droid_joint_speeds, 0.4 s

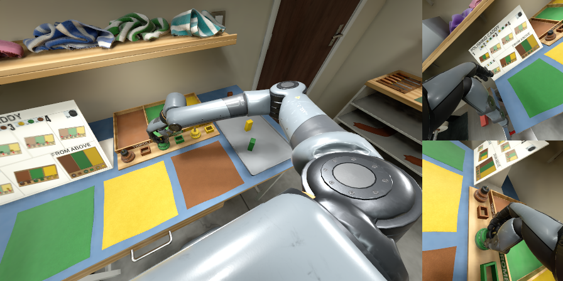R joints 67 50 -78 103 68 -41 16, 583 -1 882, 0 1 -100, 55 84 0, 23, tips 16 25 124, 25 62 125, 6 66 125, -14 43 56. L joints -42 61 71 122 91 -86 -4, 320 567 1106, 1 0 -100, -100 1 -1, 96, tips 17 13 122, 29 -106 123, 6 -107 125, -18 -107 121. Torso joints 643. Base. Head -26 52. Camera 118 -33 1391, 56 -27 -78, -44 -90 0

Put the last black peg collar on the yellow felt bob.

[0.01, 0.01, 0.01, 0.02, 0.02, -0.02, 0.00, 0.63, -0.001, -0.009, 0.000, 0.003, 0.024, 0.000, 0.000, 0.015, 0.000, 0.000, -0.002, 0.012, 0.00, 0.00, 0.00, 0.00, 0.00, 0.00, 0.00, 0.00, 0.000, 0.000, 0.000, 0.000, 0.000, 0.000, 0.000, 0.000, 0.000, 0.000, 0.000, 0.000, 0.000, 0.000, 0.000, 0.000, 0.00, 0.00]
